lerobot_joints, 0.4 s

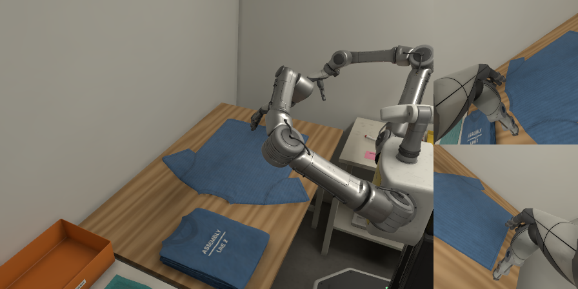R joints 23 141 -39 104 -32 40 160, 464 -520 289, 0 1 -100, 100 0 0, 104, tips 9 -10 133, 25 112 135, 7 113 135, -11 113 131. L joints 113 35 -64 88 -100 97 -105, 556 -76 324, 0 1 -100, -100 0 0, 104, tips 9 10 133, 25 -112 135, 6 -113 135, -11 -113 131. Torso joints 554. Base. Camera 247 1206 1073, 33 -78 -54, -92 -39 -1
{"right_j1.pos": 22.9, "right_j2.pos": 141.1, "right_j3.pos": -39.1, "right_j4.pos": 104.3, "right_j5.pos": -31.6, "right_j6.pos": 40.0, "right_j7.pos": 160.0, "right_grip.pos": 100, "right_thumb_x.pos": 8.8, "right_thumb_y.pos": -10.0, "right_thumb_z.pos": 133.1, "right_index_x.pos": 24.9, "right_index_y.pos": 112.3, "right_index_z.pos": 134.9, "right_middle_x.pos": 6.5, "right_middle_y.pos": 112.7, "right_middle_z.pos": 135.3, "right_ring_x.pos": -11.4, "right_ring_y.pos": 113.1, "right_ring_z.pos": 131.3, "left_j1.pos": 113.0, "left_j2.pos": 35.4, "left_j3.pos": -64.0, "left_j4.pos": 87.6, "left_j5.pos": -100.2, "left_j6.pos": 97.4, "left_j7.pos": -104.9, "left_grip.pos": 100, "left_thumb_x.pos": 8.8, "left_thumb_y.pos": 9.9, "left_thumb_z.pos": 133.1, "left_index_x.pos": 24.9, "left_index_y.pos": -112.4, "left_index_z.pos": 134.9, "left_middle_x.pos": 6.5, "left_middle_y.pos": -112.6, "left_middle_z.pos": 135.3, "left_ring_x.pos": -11.4, "left_ring_y.pos": -113.2, "left_ring_z.pos": 131.3, "t1.pos": 553.5, "forward.pos": 0.0, "left.pos": 0.0, "turn_left.pos": 0.0}

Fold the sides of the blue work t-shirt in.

{"right_j1.pos": 22.1, "right_j2.pos": 141.2, "right_j3.pos": -38.3, "right_j4.pos": 104.2, "right_j5.pos": -31.7, "right_j6.pos": 39.9, "right_j7.pos": 160.3, "right_grip.pos": 100, "right_thumb_x.pos": 8.8, "right_thumb_y.pos": -9.9, "right_thumb_z.pos": 133.1, "right_index_x.pos": 24.9, "right_index_y.pos": 112.2, "right_index_z.pos": 134.9, "right_middle_x.pos": 6.5, "right_middle_y.pos": 112.7, "right_middle_z.pos": 135.4, "right_ring_x.pos": -11.4, "right_ring_y.pos": 113.0, "right_ring_z.pos": 131.4, "left_j1.pos": 112.7, "left_j2.pos": 35.7, "left_j3.pos": -64.0, "left_j4.pos": 87.6, "left_j5.pos": -100.3, "left_j6.pos": 97.2, "left_j7.pos": -105.1, "left_grip.pos": 100, "left_thumb_x.pos": 8.8, "left_thumb_y.pos": 9.9, "left_thumb_z.pos": 133.1, "left_index_x.pos": 24.9, "left_index_y.pos": -112.4, "left_index_z.pos": 134.8, "left_middle_x.pos": 6.5, "left_middle_y.pos": -112.6, "left_middle_z.pos": 135.3, "left_ring_x.pos": -11.4, "left_ring_y.pos": -113.2, "left_ring_z.pos": 131.3, "t1.pos": 553.6, "forward.pos": -12.5, "left.pos": -23.2, "turn_left.pos": -2.5}
